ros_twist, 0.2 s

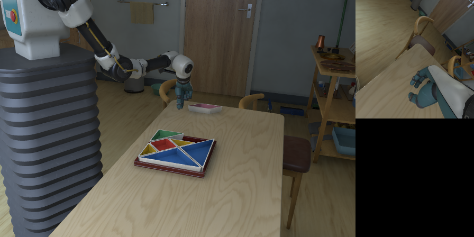R 542 -155 817, -18 -14 -97, 75 62 -23, 17, tips 14 31 124, 24 63 125, 6 63 125, -10 40 66, -22 39 60. Base. Camera -487 -1224 1413, 63 66 -41, 73 -68 3

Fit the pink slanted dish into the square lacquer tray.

twist: {linear: {x: -0.003, y: -0.001, z: 0.002}, angular: {x: 0.00, y: 0.00, z: 0.00}}
gripper: {position: 0.018}
thumb: {thumb_x: 0.000, thumb_y: 0.000, thumb_z: 0.000}
index: {index_x: 0.000, index_y: 0.000, index_z: 0.000}
middle: {middle_x: 0.000, middle_y: 0.000, middle_z: 0.000}
ring: {ring_x: 0.000, ring_y: 0.000, ring_z: 0.000}
little: {little_x: 0.000, little_y: 0.000, little_z: 0.000}
cmd_vel: {linear: {x: 0.010, y: 0.005}, angular: {z: -0.01}}
